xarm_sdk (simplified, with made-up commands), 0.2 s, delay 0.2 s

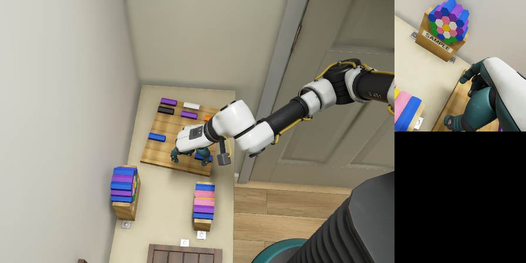R 380 -422 123, 2 5 -100, 91 -42 0, 42, tips 15 8 125, 15 86 125, 6 43 74, -10 40 66, -22 40 59. Camera 533 33 1040, -19 -50 -85, -95 32 2
arm.set_servo_cartesian([380.0, -421.5, 122.7, -179.9, -2.8, 65.4])
arm.set_gripper_position(368)
arm.move_thumb(15.1, 7.9, 124.6)
arm.move_index(14.9, 85.5, 125.4)
arm.move_middle(6.3, 43.4, 73.9)
arm.move_ring(-10.2, 40.5, 65.8)
arm.move_little(-21.7, 39.6, 59.0)

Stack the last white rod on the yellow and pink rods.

arm.set_servo_cartesian([369.7, -520.1, 100.8, -180.3, -2.3, 62.8])
arm.move_thumb(15.1, 7.2, 124.6)
arm.move_index(15.0, 86.3, 125.3)
arm.move_middle(6.3, 43.5, 73.7)
arm.move_ring(-10.2, 40.2, 65.3)
arm.move_little(-20.9, 39.6, 58.6)
